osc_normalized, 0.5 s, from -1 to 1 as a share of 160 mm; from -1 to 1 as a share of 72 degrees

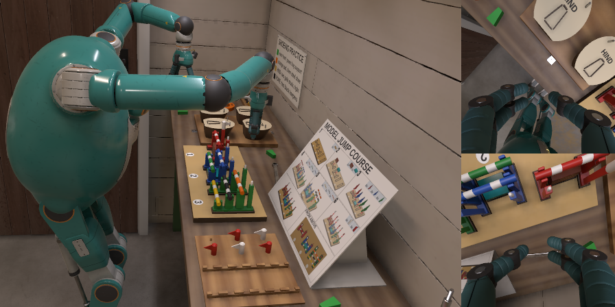R 536 -32 152, -1 2 -100, 25 97 1, 26, tips 0 -22 146, 12 21 146, -12 21 146. L 316 332 189, 1 0 -100, 70 -72 1, 28, tips 0 23 145, 12 -22 146, -12 -22 147. Base. Camera 203 -1318 685, 18 89 -42, 98 -16 9

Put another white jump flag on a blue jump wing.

[0.147, -0.659, -0.075, -0.009, 0.003, -0.545, 0.58, 0.000, 0.000, 0.000, 0.000, 0.000, 0.000, 0.000, 0.000, 0.000, 0.000, 0.000, 0.000, 0.000, 0.000, 0.000, 0.55, 0.000, 0.000, 0.000, 0.000, 0.000, 0.000, 0.000, 0.000, 0.000, 0.000, 0.000, 0.000]
